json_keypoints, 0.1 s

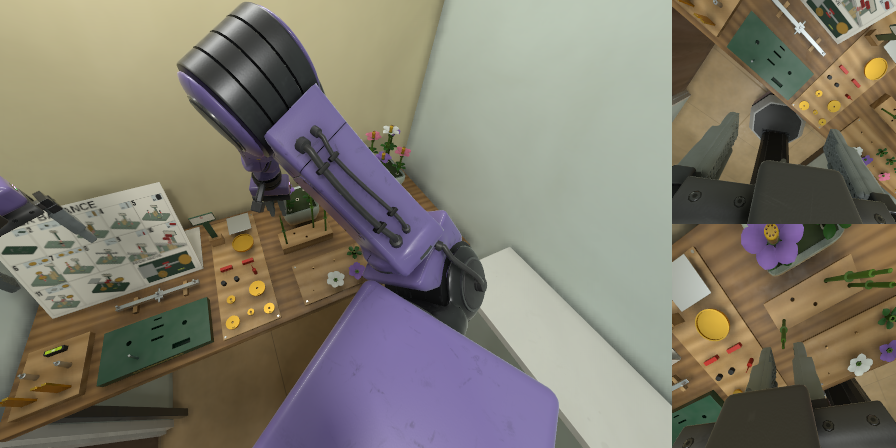R 496 -344 198, 5 -6 -100, -77 -63 0, 22. L 564 38 405, 0 0 -100, 0 -100 0, 94. Base. Head -55 52. Camera 92 -61 731, 35 -50 -79, -82 -57 0
{"right": {"points": [490.0, -336.7, 317.6, 512.6, -331.2, 198.0, 480.4, -357.6, 198.0]}, "left": {"points": [564.1, 38.2, 524.9, 564.2, -18.8, 404.9, 564.2, 95.2, 404.9]}, "base": [0.0, 0.0, 0.000], "head": [-0.958, 0.911]}

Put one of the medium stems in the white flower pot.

{"right": {"points": [492.7, -335.8, 287.8, 515.4, -330.2, 168.3, 483.2, -356.6, 168.2]}, "left": {"points": [564.9, 37.8, 524.5, 564.9, -19.2, 404.6, 564.9, 94.8, 404.5]}, "head": [-0.956, 0.911]}
